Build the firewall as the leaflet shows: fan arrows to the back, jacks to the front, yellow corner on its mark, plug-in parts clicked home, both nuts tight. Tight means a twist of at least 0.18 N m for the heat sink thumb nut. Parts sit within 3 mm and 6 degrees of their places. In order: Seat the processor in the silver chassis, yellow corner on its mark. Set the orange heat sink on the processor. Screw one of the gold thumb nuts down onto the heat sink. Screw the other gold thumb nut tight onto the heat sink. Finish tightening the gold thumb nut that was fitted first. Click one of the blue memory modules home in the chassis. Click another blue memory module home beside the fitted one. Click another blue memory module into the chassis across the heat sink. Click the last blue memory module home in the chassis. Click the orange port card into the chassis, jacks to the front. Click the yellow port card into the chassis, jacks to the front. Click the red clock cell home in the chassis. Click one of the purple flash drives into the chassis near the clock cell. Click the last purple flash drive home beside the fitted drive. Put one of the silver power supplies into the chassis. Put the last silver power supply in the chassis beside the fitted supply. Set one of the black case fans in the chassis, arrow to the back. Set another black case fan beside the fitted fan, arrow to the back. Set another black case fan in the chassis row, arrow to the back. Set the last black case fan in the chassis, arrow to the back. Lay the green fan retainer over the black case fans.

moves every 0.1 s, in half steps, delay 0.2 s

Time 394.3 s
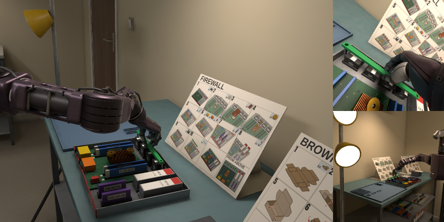C520 R491623500496600507593501537007t512530605i520550605m505549605r491536547l482535543e466566422

hold
hold
hold
R498502501
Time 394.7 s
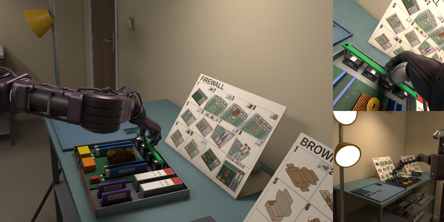C520 R491623500496600506593502537007t512530605i520550605m505550605r491536547l482535543e466566422

R498506501
R498510501
R498510501
R498510501
Rt502516495m499494498
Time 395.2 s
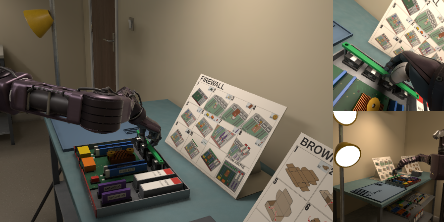C520 R491623500496600507593501537007t512530605i520549605m505549605r491536547l482535543e466566422

R501500502500500500500
hold
hold
R498502501
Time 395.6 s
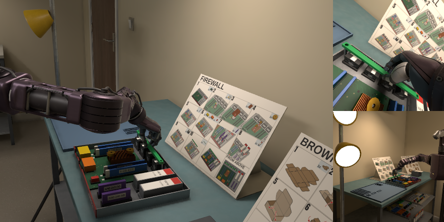C520 R491623500496600507593501537007t512530605i520550605m505550605r491536547l482535543e466566422

hold
hold
hold
R498496501499500502500
R498492501
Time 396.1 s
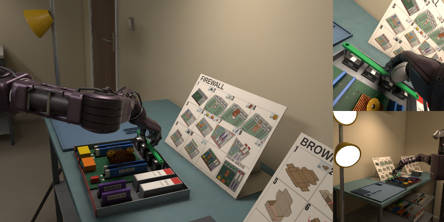C520 R491623500496600507593501537007t513530605i520550605m504550605r491536547l482535543e466566422

R498492501
hold
hold
hold
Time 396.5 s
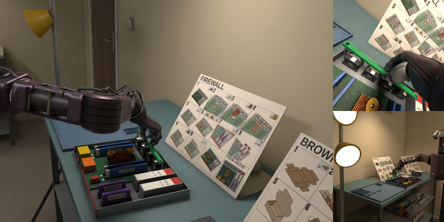C520 R491622500495600506593502537007t513530605i520550605m504550606r491536547l482535543e466566422

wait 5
R499500502499498498500
R497500503496494495500
R496502501494492495500
R496506501
R498510501t501515494i499492497m500492497
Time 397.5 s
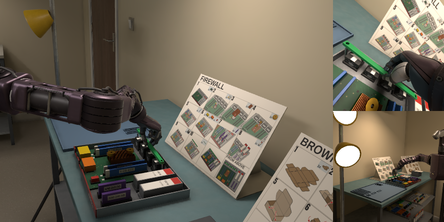C520 R491622501497600505592501539007t513530605i520550605m504550606r491536547l482535543e466566422

R498512501
R498512501
R498510501
hold
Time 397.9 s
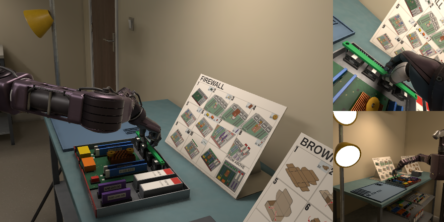C520 R491624500497600504592501540007t512530605i520550605m505550606r491536547l482535543e467566422

hold
R498500501t501511496i499495498m500495498
R498498501t500503499i500499499m500499499
Rt500499500i500501500m500501500
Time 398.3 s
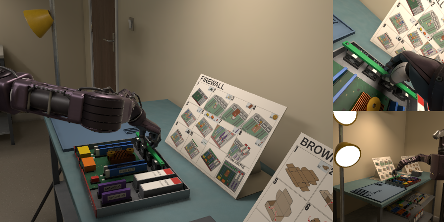C520 R491625500497600504592501540007t512530605i520550605m505550606r491536547l482535543e467566422

R498494501t500497500i500503500m500503500
R496474499t500494500i500505500m500505500
R489450497t500498500i500503500m500502500r500500501l500500501
R471432488t500491500i500509501m500508500l500500502
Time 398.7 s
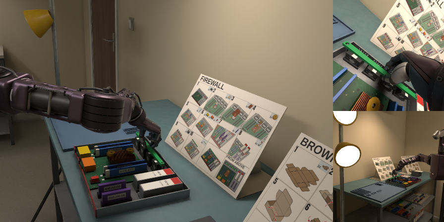C520 R491624500497600504592501540012t512527605i520552605m505552606r491536547l482535543e467566422

R456424480t500481500i500520501m500518500r500497503l500499503
R458436477t500479499i500520500m500521499r500499503l501498505
R466456483t500484499r500498505l500499503
R473468487l500500503
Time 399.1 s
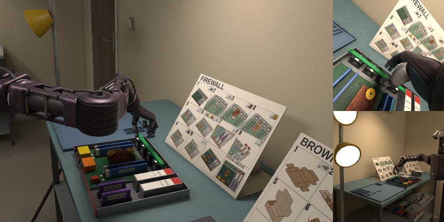C520 R485611497497600504592501540039t512514605i520566606m505565606r491535549l482534545e465566418

R474468489r500499504l500500501
R473468487r500500502l501500501
R469462487500500500500l501500501
R469458487r500500501e486442481
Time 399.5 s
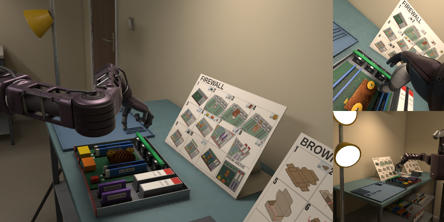C520 R479604494497600504592501540060t512503604i520575605m505576605r491533554l482533548e463565415

R477470492l500500501e489450491
Re495476497
hold
R501498502
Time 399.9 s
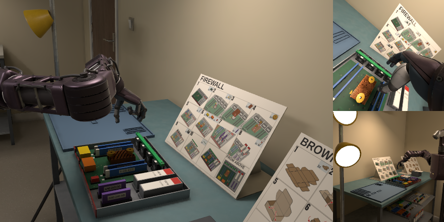C520 R474597492497600504592501540060t512503604i520575605m505576605r491533555l482533549e461555413

hold
hold
hold
hold
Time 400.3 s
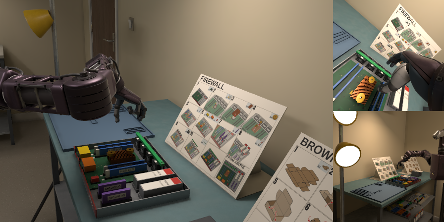C520 R474597492497600504592501540060t512503604i520575605m505576605r491533556l482533550e461554413

hold
hold
hold
hold
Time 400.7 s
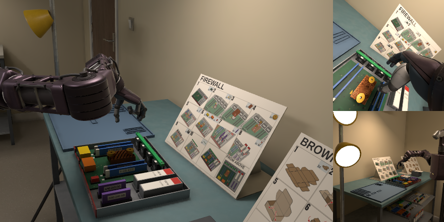C520 R474597492497600504592501540060t512503604i520575605m505576605r491533556l482533550e461554413

hold
hold
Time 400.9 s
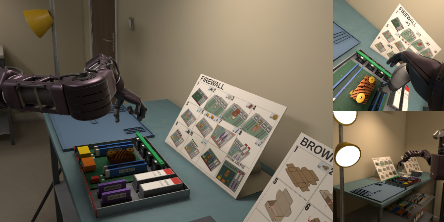C520 R474597492497600504592501540060t512503604i520575605m505576605r491533556l482533550e461554413

hold
hold
R498500501
done
